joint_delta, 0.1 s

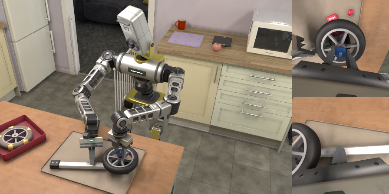R joints 67 9 -65 64 -132 59 18, 643 25 46, 55 35 -76, 54 -84 0, 0. L joints 91 19 -85 54 -93 96 -152, 584 151 112, 0 0 -100, 12 99 0, 33. Torso joints 400. Base. Camera 1440 645 1118, -76 -33 -56, -42 91 4

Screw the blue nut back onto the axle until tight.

R497494497485505500494500 L500498499496501498419510 B500500500
